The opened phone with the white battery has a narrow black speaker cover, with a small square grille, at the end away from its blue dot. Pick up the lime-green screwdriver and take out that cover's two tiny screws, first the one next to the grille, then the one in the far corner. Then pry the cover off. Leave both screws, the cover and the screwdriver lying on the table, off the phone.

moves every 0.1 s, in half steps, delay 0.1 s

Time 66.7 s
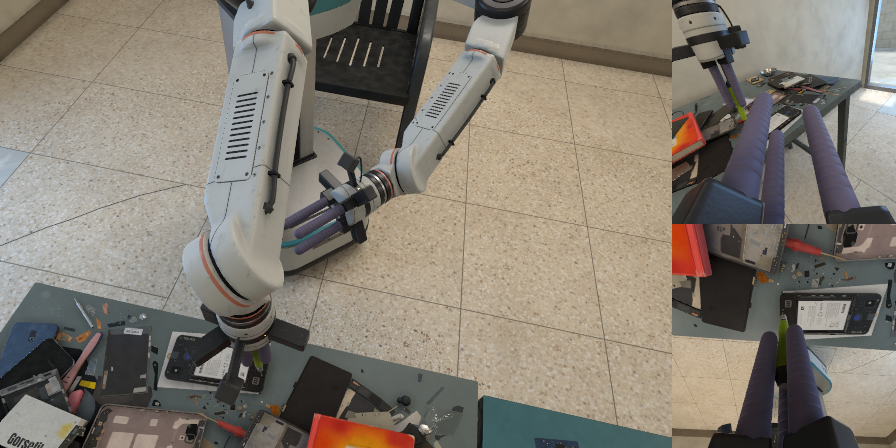C553 R480664310500600500424500435013e482575407 L490652355422500437438497578038e588612471

R501508504500498500500
R501510504500470500500e482502489
R501510504500434500500e461486484
R499510504500414500500e447478482
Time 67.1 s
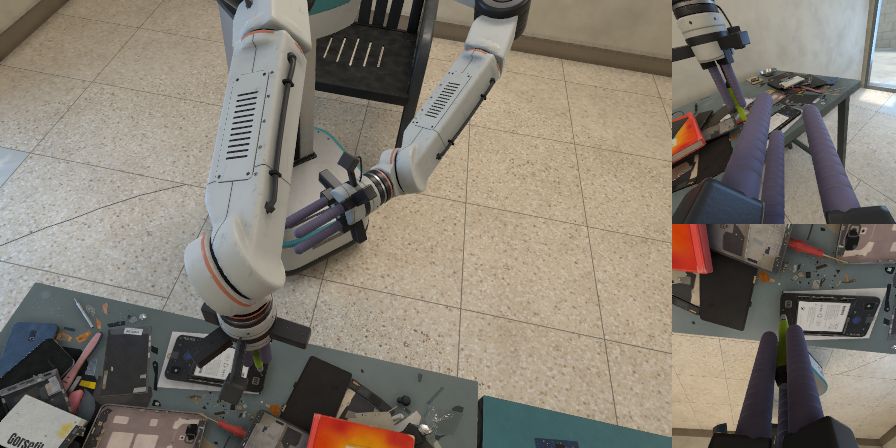C553 R481664310500600500430500428013e480574406 L490652355422500438438497578038e587612471

R499510504502406499500e441484482
R499510504502404499500e434490478
R499510504500406500500e432492479
R500510506500408500500e436500479
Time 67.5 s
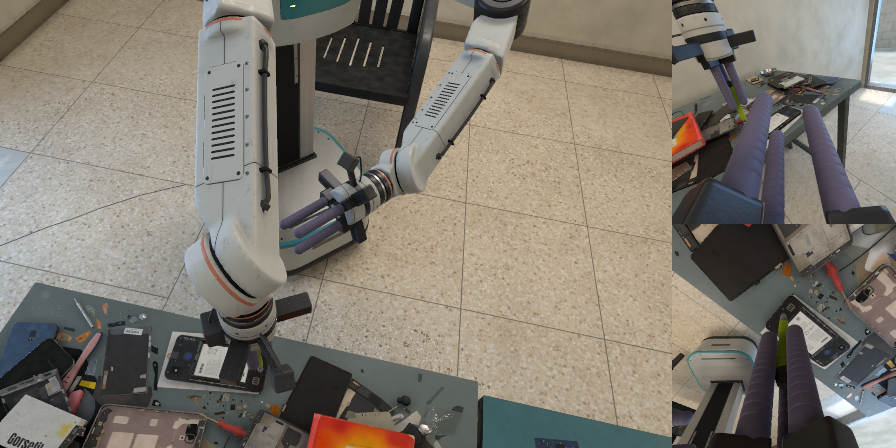C553 R480664310499600500491500400013e468568403 L490652355422500438438497578038e587612471

R500508506502408499500
R499508504502410499500
R499508504502410499500
R500508506500410500500
